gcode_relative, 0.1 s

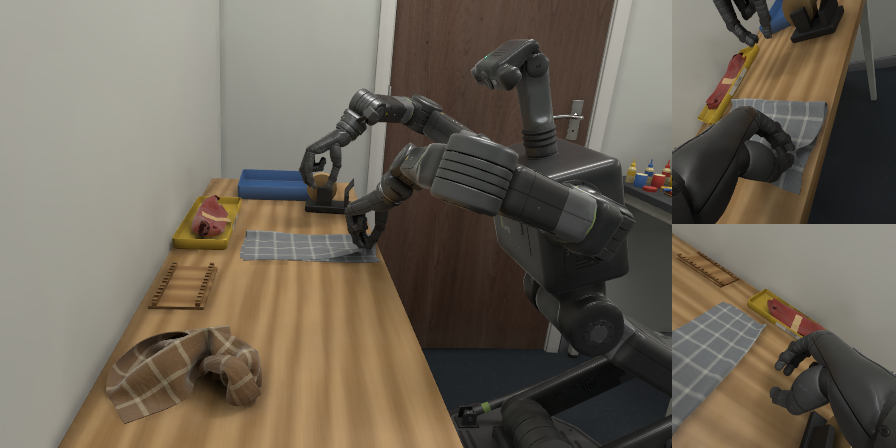R 537 -212 908, 5 22 -98, 99 12 7, 23, tips 15 28 124, 24 65 125, 6 66 125, -10 40 66, -22 39 59. L 445 -28 825, 0 -3 -100, -70 71 -2, 0, tips 15 -42 123, 23 -54 125, 7 -54 125, -10 -43 56, -22 -42 51. Base. Camera 627 1052 1231, -10 -94 -32, -99 9 6

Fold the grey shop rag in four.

T1 G91 G1 X0.0 Y0.0 Z0.0 A0.0 B0.0 C0.0 S22.9
T2 G91 G1 X-0.3 Y2.7 Z-1.8
